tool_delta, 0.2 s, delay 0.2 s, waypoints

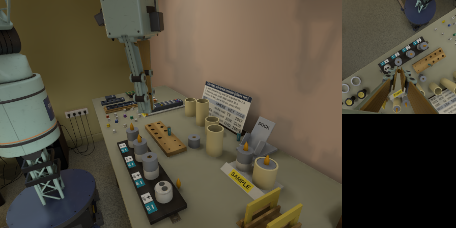R -76 179 460, 1 100 0, 25 -1 97, 12. Base. Camera 430, -2 42 91, 100 6 0

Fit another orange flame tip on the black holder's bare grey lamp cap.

R505497556501501491498 B500500500
